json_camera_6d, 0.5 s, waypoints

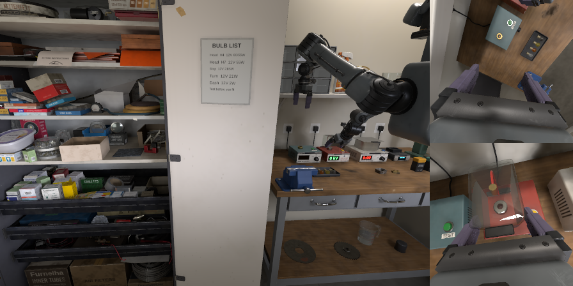R 812 17 1454, -6 48 87, 100 -1 8, 94. L 531 -237 1310, 4 92 40, 35 36 -86, 94. Base. Camera 434, 1 -95 -30
{"right": {"position": [0.812, 0.017, 1.454], "rotation": [-0.049, -0.876, 0.481, 0.997, -0.013, 0.079], "gripper": 0.094}, "left": {"position": [0.531, -0.237, 1.310], "rotation": [0.935, -0.172, 0.309, 0.352, 0.364, -0.862], "gripper": 0.094}, "base": [0.000, 0.000, 0.000]}

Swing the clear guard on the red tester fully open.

{"right": {"position": [0.812, 0.017, 1.454], "rotation": [-0.049, -0.876, 0.480, 0.997, -0.011, 0.081], "gripper": 0.088}, "left": {"position": [0.531, -0.237, 1.310], "rotation": [0.935, -0.173, 0.308, 0.352, 0.364, -0.862], "gripper": 0.094}, "base": [0.000, 0.000, 0.000]}
